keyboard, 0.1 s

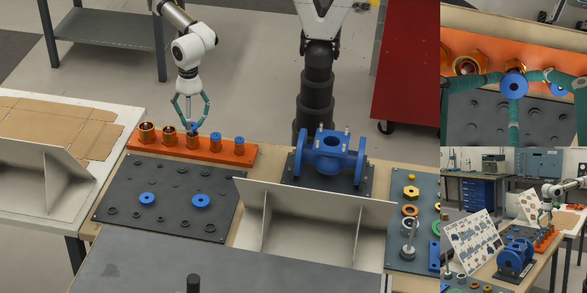R -118 1350 1696, 0 100 0, 83 0 -55, 35, tips 0 -23 198, 20 12 199, -21 12 199. Base. Camera 1445, -1 65 76, 100 2 0

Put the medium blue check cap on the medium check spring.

> f2 l1 x15
